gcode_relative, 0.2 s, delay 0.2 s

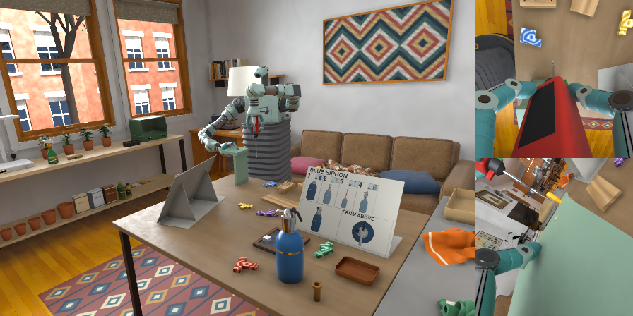R 506 -10 213, 21 97 -12, 1 -12 -99, 7, tips 0 -24 145, 4 3 145, -5 4 142. L 575 157 379, 1 0 -100, 94 35 1, 40, tips 0 26 146, 26 -16 145, -25 -14 145. Base. Camera 2261 911 705, -85 -45 -26, -45 89 -7

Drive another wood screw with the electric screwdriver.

T1 G91 G1 X0.0 Y0.0 Z0.0 A0.0 B0.0 C0.0 S45.1
T2 G91 G1 X-6.6 Y-41.6 Z12.4 A0.0 B0.0 C0.0 S25.7
